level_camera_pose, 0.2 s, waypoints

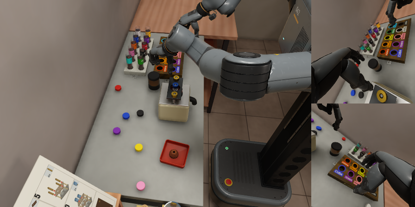R 135 646 968, -1 100 0, -99 -1 16, 73, tips 17 2 123, 28 91 125, 6 91 125, -13 40 67. L 16 647 757, 1 100 -1, 68 -1 -73, 78, tips 16 0 124, 28 -94 125, 6 -94 125, -13 -41 66. Base. Camera 1642, -2 76 65, 100 2 0
R534661492499600500401499516073t500500500i500500500m500500500r500500500 L504662439501600499568499427078t500500500i500500500m500500500r500500500 B500500500

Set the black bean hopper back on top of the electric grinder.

Ri500501500m500501500 L500667445501600499578499438078t500499500r500500499
